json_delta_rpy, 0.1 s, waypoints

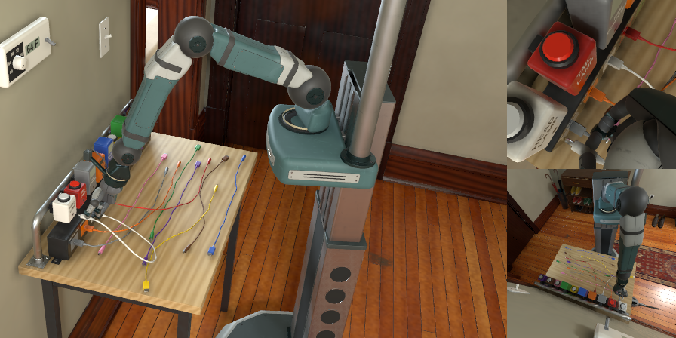R 646 131 127, 49 60 -63, -10 -68 -72, 0, tips 18 34 106, 19 54 108, 7 45 62. Base. Camera 364 1462 1216, -10 -83 -55, -99 4 11

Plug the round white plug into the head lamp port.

{"arm": {"position": {"x": 2.2, "y": 5.9, "z": 0.0}, "rotation": {"roll": 0.2, "pitch": 0.3, "yaw": 0.1}, "thumb": {"thumb_x": 0.8, "thumb_y": 4.4, "thumb_z": -1.4}, "index": {"index_x": 0.7, "index_y": -5.1, "index_z": -3.1}, "middle": {"middle_x": 0.0, "middle_y": 0.1, "middle_z": 0.2}}, "base": {"forward": -0.1, "left": 0.0, "turn_left": 0.0}}
